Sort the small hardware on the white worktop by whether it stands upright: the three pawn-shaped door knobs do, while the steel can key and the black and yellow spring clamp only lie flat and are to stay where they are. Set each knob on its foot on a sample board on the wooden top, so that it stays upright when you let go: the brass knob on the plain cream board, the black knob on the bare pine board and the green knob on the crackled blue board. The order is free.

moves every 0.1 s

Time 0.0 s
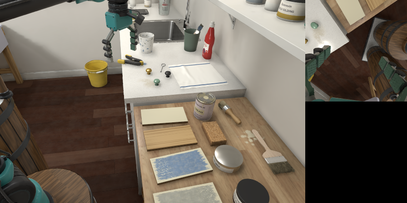C539 R473590432500600500440500420116

R499499500500500500460
R500501504500500500460
R503506512500500500460
R507512523
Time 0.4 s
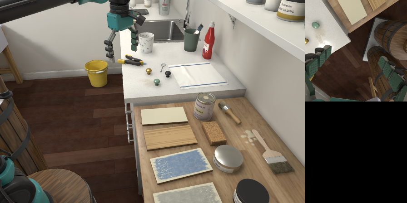C539 R474592435500600500440500420109

R510516533500500500460
R512520539500500500460
R513522543500500500472
R514523545
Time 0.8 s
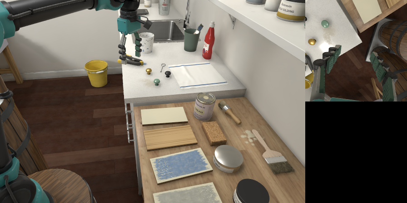C539 R480602453500600499440499420074

R514523546
R514523545
R513523545
R513524544
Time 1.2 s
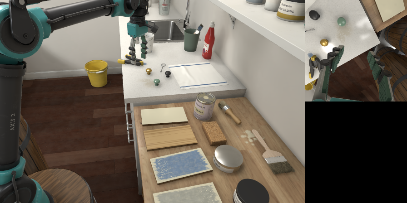C539 R486612473500600499440499420062

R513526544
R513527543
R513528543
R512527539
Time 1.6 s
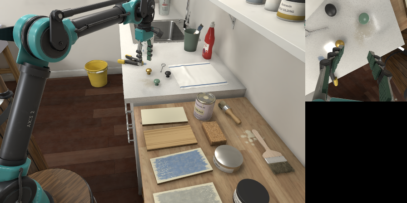C539 R493625492500600499440499420062

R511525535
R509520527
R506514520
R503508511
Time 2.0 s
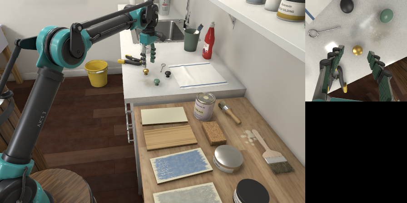C539 R496634503500600499440499420062

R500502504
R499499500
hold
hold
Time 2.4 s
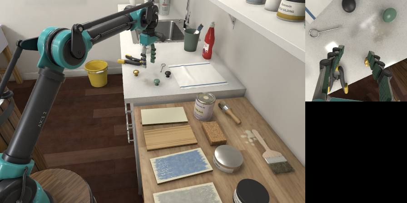C539 R497634503500600500440499420062

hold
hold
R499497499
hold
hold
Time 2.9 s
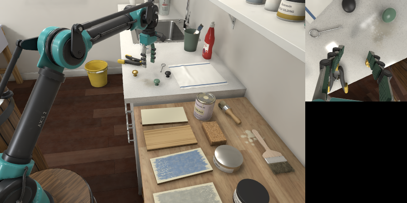C539 R496634503500600500440500420062

R497498499
R491498497
R484499495
R475500493
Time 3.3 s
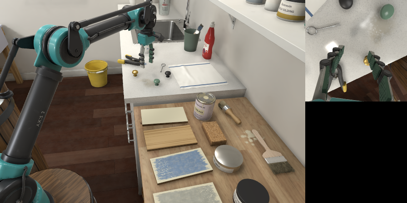C539 R493634502500600500440500420062

R469501491
R466504490
R469509491
R480515494500500500500
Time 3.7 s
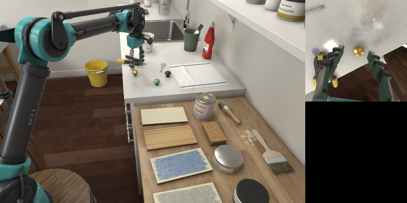C539 R480636499500600500440500420062

R492519497
R498517499
R499512499
R499505499
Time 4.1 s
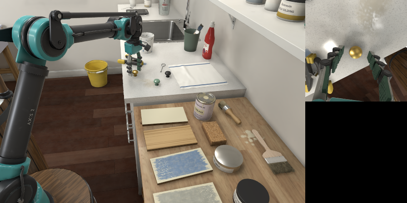C539 R478644498500600500440500420062

hold
hold
R499498500500500500462
hold
R499499499
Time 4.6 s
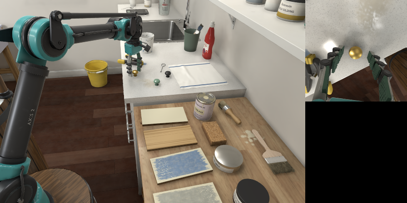C539 R478644498500600500440500420061

hold
hold
hold
hold
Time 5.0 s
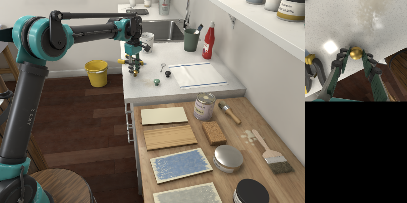C539 R478645498500600500440500420032

hold
hold
R500498500500500500490
R500492500
R499481499
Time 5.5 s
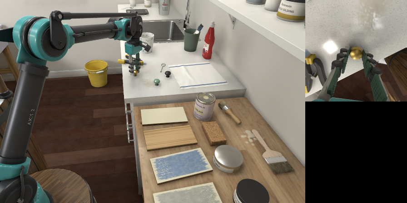C539 R478643498500600500440500420032

R500474495
R504472490
R505479489
R502490494
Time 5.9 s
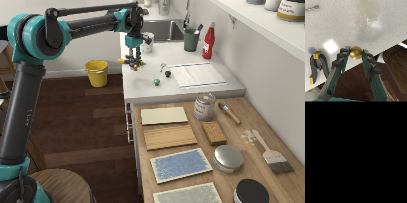C539 R479633495500600500440500420032

hold
hold
R504495489
R510491477
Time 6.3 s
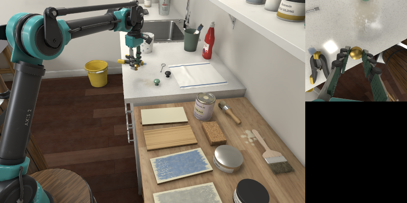C539 R480633493500600499440500420032

R517488465
R520487458
R523488453
R523491451
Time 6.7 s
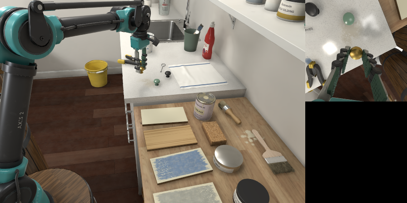C539 R487628479500600500440500420032

R524495449
R524497449
R524498449
R524500450
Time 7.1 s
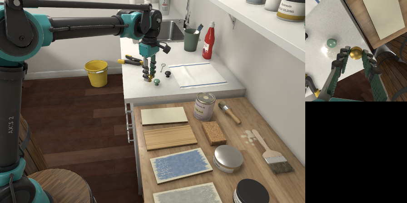C539 R498627457500600501440500420032

R524503450
R523508451
R522517454
R519525460
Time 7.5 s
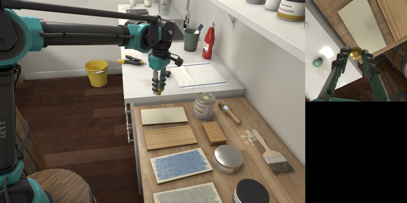C539 R510632433500600501440500420032

R513531471
R508533482
R504530492
R501525497
